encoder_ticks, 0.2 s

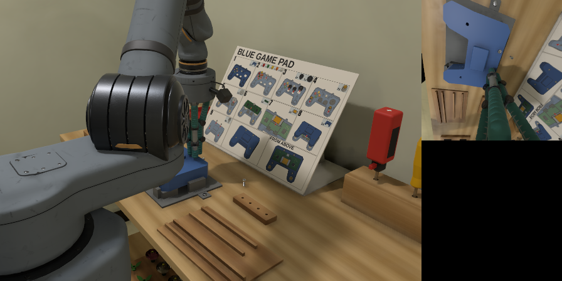R joints 16 -44 42 92 -14 53 -115, 575 155 72, 1 1 -100, 77 64 1, 8. Torso joints 696. Base. Camera -113 -379 486, 75 53 -41, 58 -82 0
2229,1542,2526,3091,1887,2652,740,8,696,0,0,2048

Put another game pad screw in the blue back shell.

2229,1542,2521,3094,1886,2656,738,5,695,0,0,2048
